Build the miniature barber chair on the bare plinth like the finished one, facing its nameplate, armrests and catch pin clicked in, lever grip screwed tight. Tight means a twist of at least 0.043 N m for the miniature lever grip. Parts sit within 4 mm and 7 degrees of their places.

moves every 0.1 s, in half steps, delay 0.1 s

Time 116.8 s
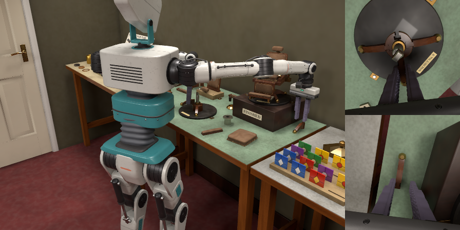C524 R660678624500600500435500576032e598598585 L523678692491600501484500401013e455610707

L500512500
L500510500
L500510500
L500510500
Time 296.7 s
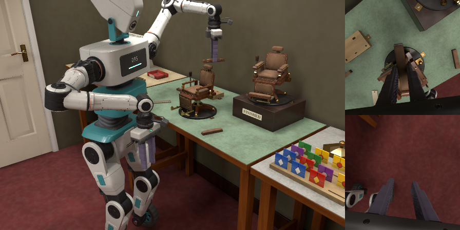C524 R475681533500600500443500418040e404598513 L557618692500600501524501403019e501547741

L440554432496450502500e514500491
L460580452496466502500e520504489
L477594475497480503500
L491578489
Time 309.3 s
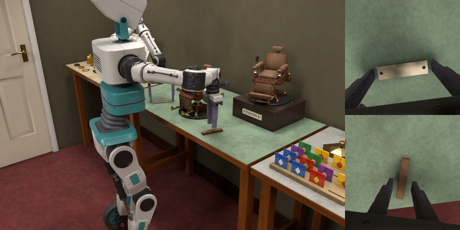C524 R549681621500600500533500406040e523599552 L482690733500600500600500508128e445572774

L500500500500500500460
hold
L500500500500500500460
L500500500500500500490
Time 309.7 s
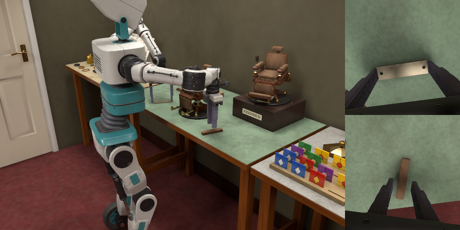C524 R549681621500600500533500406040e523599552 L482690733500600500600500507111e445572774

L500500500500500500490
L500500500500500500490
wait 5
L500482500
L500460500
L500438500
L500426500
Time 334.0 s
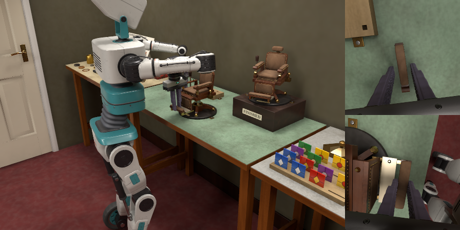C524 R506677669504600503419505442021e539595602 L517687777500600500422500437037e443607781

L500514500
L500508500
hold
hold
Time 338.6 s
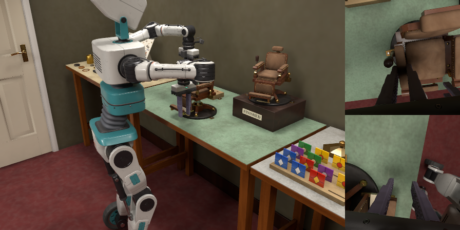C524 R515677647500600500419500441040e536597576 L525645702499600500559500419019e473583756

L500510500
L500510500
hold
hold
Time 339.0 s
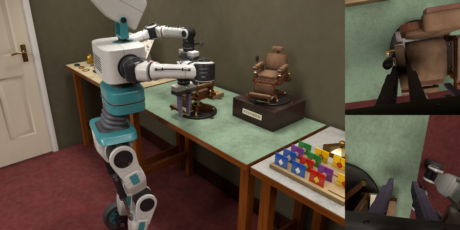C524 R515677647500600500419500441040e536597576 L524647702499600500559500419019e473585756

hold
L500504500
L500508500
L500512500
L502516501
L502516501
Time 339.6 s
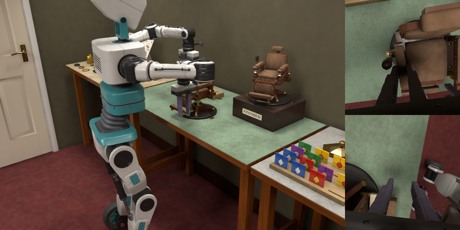C524 R515677647500600500419500441040e536597576 L524648702500600500559500419019e473585756

hold
hold
L502502501500500500500
hold
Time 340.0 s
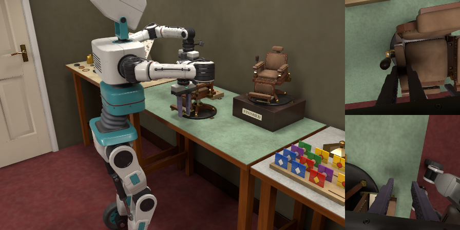C524 R515677647500600500419500441040e536597576 L524648702500600500559500419019e473585756

hold
L500504500
L500500500
hold
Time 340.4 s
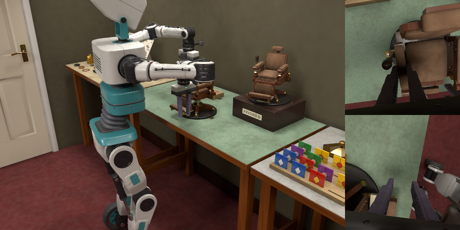C524 R515677647500600500419500441040e536597576 L525648702500600500559500419019e473585756

hold
hold
L500502500500500500518
hold
hold
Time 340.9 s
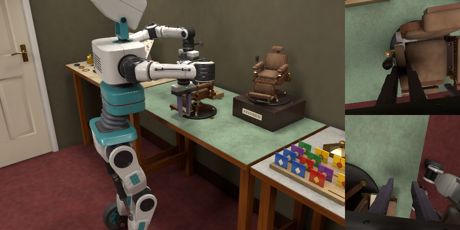C524 R515677647500600500419500441040e536597576 L525647702500600500559500419022e473585757

hold
hold
L500496500
L500492500
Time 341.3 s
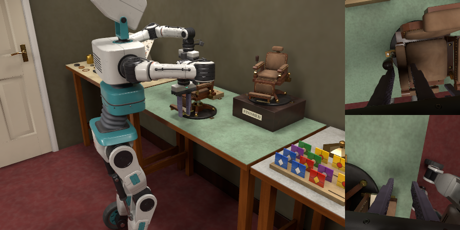C524 R515677647500600500419500441040e536597576 L525648702500600500559500419037e473585757

L500486500
L500482500
L500486500
hold
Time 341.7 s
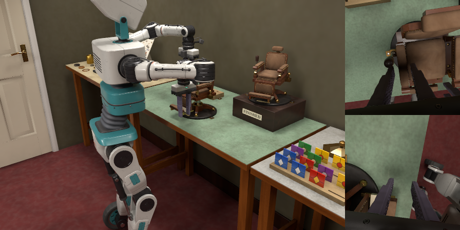C524 R515677647500600500419500441040e536597576 L525644702500600500559500419037e473584756

hold
L500500500499502502463
hold
L500500500500500500500
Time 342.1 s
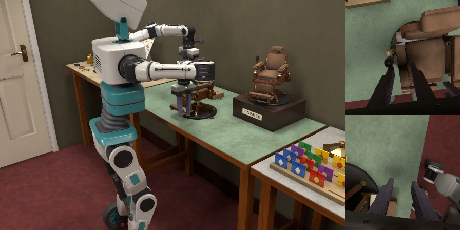C524 R515677647500600500419500441040e536597576 L525644702500600500559500419037e473583756

hold
hold
hold
hold
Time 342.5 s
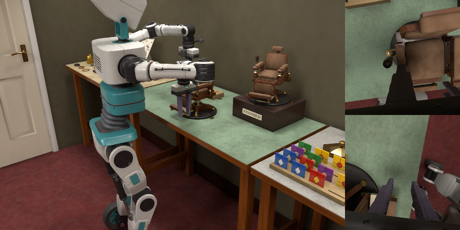C524 R515677647500600500419500441040e536597576 L525644702500600500559500419000e473583756

hold
hold
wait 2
L498506499
L498510499
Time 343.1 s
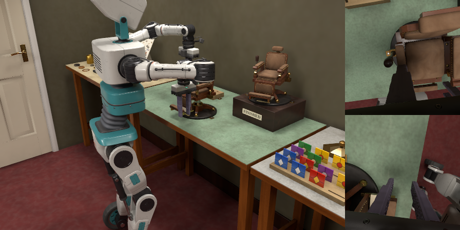C524 R515677647500600500419500441040e536597576 L525644702500600500559500419000e473583756

L498514499
L500518500
L500520500
L498524499
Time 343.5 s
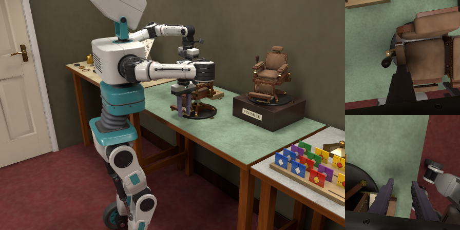C524 R515677647500600500419500441040e536597576 L525644702500600500559500419000e473583756

hold
hold
hold
R514486483 L501504498
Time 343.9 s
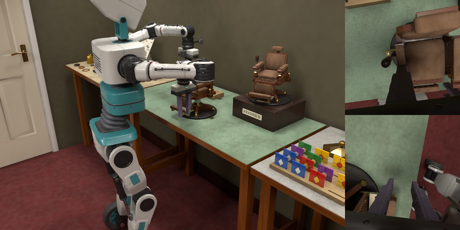C524 R515677647500600500419500441040e536597576 L524645702501600500559500419000e473584756

R530472463 L501484498
R546462442 L501456498
R552460428 L494436500500498500500
R545468436 L474430512
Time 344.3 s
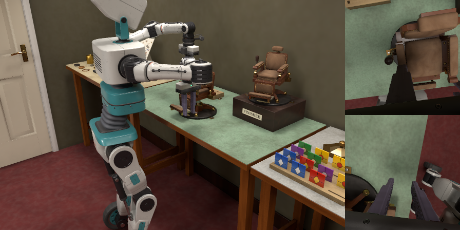C524 R523671638500600501419500441040e531596566 L524638702500600500559500419000e473582756

R534482452 L449436525e462464528
R518492476 L430448535499500502500
L422460535
L435474529
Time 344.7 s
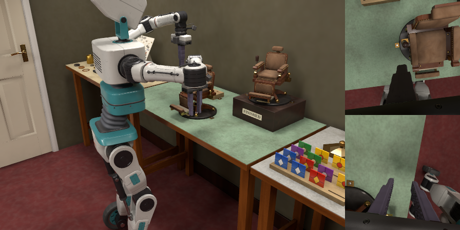C524 R528667629499600501419500441040e524595554 L513625708500600500560500420000e465575761

L453484520
L475492510
hold
hold
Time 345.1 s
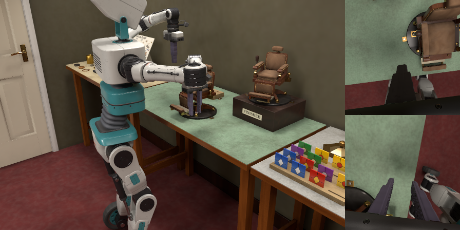C524 R528667629500600500419500441040e525595554 L504622711500600500560500420000e458574767

hold
hold
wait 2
L499502502
hold
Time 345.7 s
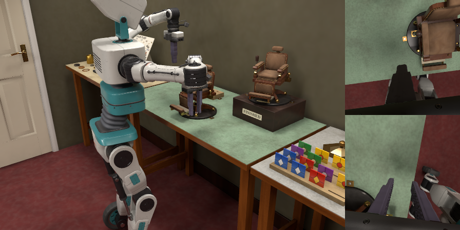C524 R528667629500600500419500441040e525595554 L504622711499600500560500420000e458574767

L500500500
hold
L500500500500500500540
L500500500
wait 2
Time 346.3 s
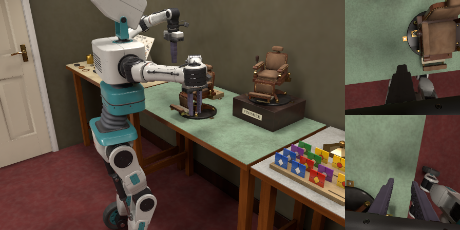C524 R528667629500600500419500441040e525595554 L504622712499600500560500420006e458574767

hold
hold
hold
hold
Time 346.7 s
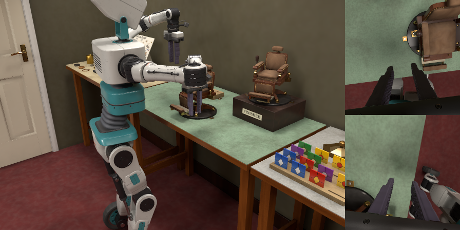C524 R528667629500600500419500441040e525595554 L504622711499600500560500420040e458574767

hold
hold
hold
hold
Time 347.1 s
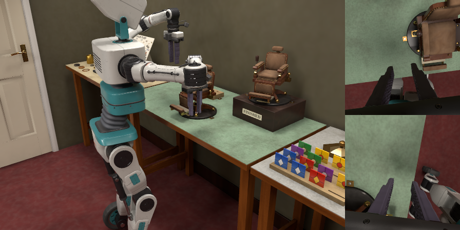C524 R528667629500600500419500441040e525595554 L504622711499600500560500420040e458574767

hold
hold
hold
hold
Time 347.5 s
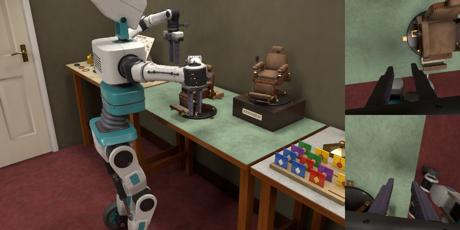C524 R528667629500600500419500441040e525595554 L504622711499600500560500420040e458574767

done
